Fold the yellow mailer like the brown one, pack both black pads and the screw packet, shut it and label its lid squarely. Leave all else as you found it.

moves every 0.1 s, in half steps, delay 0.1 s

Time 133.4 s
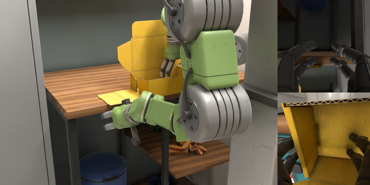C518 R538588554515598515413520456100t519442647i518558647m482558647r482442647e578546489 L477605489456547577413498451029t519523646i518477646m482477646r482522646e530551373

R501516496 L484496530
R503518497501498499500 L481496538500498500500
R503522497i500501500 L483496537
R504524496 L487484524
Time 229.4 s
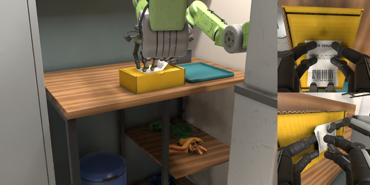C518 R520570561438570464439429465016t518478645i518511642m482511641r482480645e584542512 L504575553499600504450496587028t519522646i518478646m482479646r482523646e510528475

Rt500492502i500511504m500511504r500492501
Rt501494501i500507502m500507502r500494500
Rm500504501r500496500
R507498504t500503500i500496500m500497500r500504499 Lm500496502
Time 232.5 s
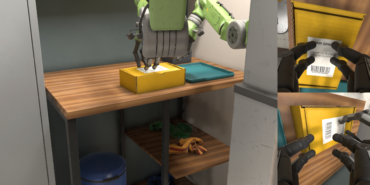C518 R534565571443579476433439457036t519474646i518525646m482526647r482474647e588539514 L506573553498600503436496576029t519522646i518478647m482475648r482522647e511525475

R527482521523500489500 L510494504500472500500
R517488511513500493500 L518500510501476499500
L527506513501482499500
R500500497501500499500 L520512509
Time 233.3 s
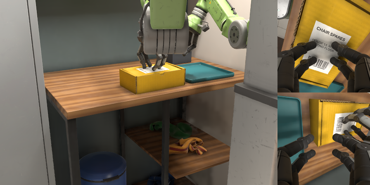C518 R539562575449585488429451450036t519474646i518525646m482526647r482474647e589539513 L511575556498600503421496561028t519522646i518478646m482478647r482522647e513524477

hold
hold
Li500500501
L497512497
L499500496
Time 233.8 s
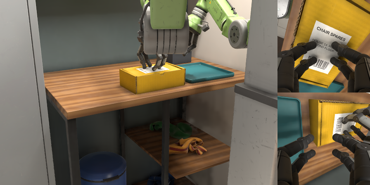C518 R539563575449585488429450450036t519474646i518525646m482526647r482474647e588539514 L511575556498600504421496561028t519522646i518478646m482478646r482522646e513524478

L501490499
L521484510
L538484519
R501496496 L530500513
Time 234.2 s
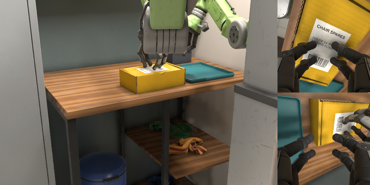C518 R539563575449585488429451450036t519474646i518525646m482526647r482474647e589539514 L514574558498600503421497561028t519522646i518478647m482478647r482522646e515521480

L510512502
L500518497
L497516497
L499514496
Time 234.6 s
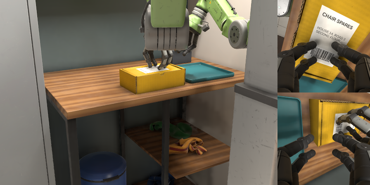C518 R539562575449585488429450450036t519474646i518525646m482526647r482474647e589539514 L517575560498600503421497561028t519522646i518478647m482478647r482522646e516521481

hold
L497514497
hold
L496512496
L496504496
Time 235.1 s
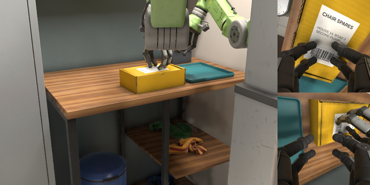C518 R539562575449585488429450450036t519474646i518525646m482526647r482474647e588539514 L517575559499600504421497561028t519522646i518478646m482478647r482522646e515521481

L497494497
L499480496
L497466494
L486460486
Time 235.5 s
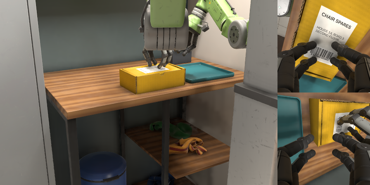C518 R539563576449585488429450450036t519474646i518525646m482526647r482474647e589539514 L516572559498600503421497561028t519522646i518478647m482478647r482522646e516520480

L471456476503500500500
L454454464506502497500
L440456453510504496500
Re500498503 L433462443513504496500e468524445
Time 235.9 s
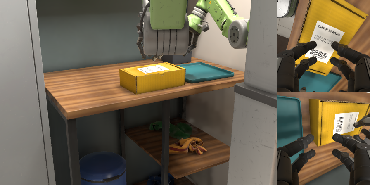C518 R539563575449585488429450450036t519474646i518525646m482526647r482474647e589539514 L507562553500600508422495562028t519522646i518478647m482478647r482522646e511520473

L428466438514504494500
L428468438514506494500
L430470440514506494500
L438474448513504496500
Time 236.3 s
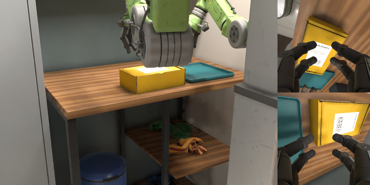C518 R539563575449585488429450450036t519474646i518525646m482526647r482474647e589538514 L492555541505598520424491564028t519522646i518478647m482478647r482522646e504525459

L451480459509504497500
L472488477
L492496491
L499498499500500500500
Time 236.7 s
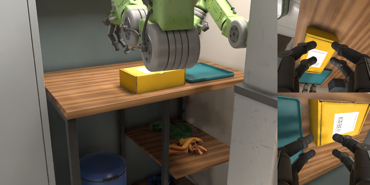C518 R539563575449585488429450450036t519474646i518525646m482526647r482474647e589538514 L485552536506597524425489565028t519522646i518478647m482478647r482522646e502525454

hold
L500500497
hold
R501498496
R501498496
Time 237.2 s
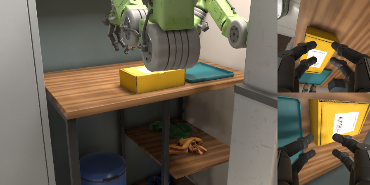C518 R539563575449585488429451450036t519474646i518525646m482526647r482474647e589538513 L485553536506597524425489565028t519522646i518478647m482478647r482522646e502525454

hold
hold
hold
hold
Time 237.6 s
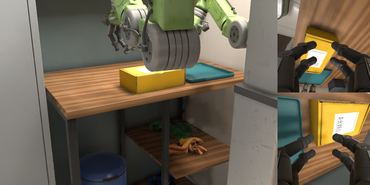C518 R539563575449585488429450450036t519474646i518525646m482526647r482474647e589538513 L485553536506597524425489565028t519522646i518478647m482478647r482522646e502525454

hold
hold
hold
hold
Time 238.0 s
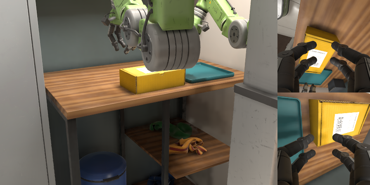C518 R539563575449585488429450450036t519474646i518525646m482526647r482474647e589538513 L485553536506597524425489565028t519522646i518478647m482478647r482522646e502525454

done
